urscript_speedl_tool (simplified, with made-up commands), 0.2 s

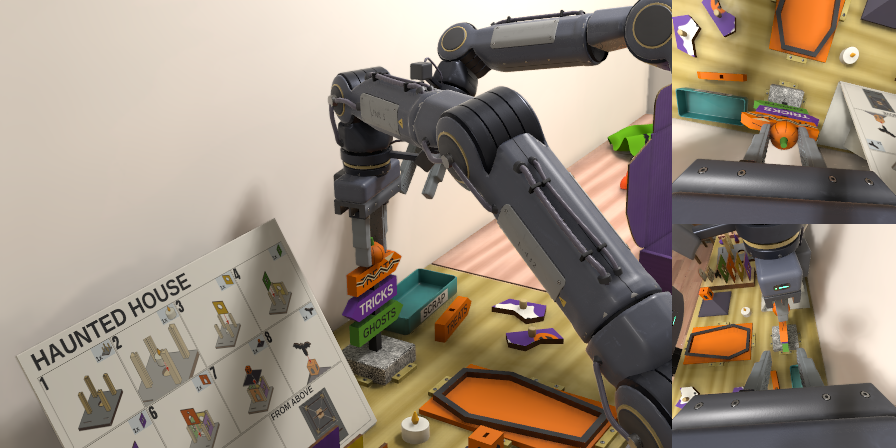R 87 567 1488, -39 74 -55, -81 0 58, 34. L 17 620 1387, 0 100 0, -47 0 -88, 36. Base. Camera 803, -2 38 92, 100 5 0

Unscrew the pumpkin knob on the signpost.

right: speedl(in_tool([0.000, 0.000, 0.000, 0.00, 0.00, 0.00]), a=5)
right: rq_move(176)
left: speedl(in_tool([0.000, 0.000, 0.000, 0.00, 0.00, -2.02]), a=5)
left: rq_move(191)
set_base([0.000, 0.000, 0.00])
